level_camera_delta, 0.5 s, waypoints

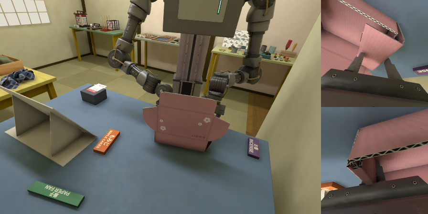R 22 568 639, -10 91 -40, 97 0 -23, 10. L 257 498 600, -17 88 -44, 99 17 -3, 60. Base. Camera 586, 3 55 83, 100 -6 0

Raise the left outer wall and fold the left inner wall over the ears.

R499515498496500501499 L486526484500514488479 B500500500
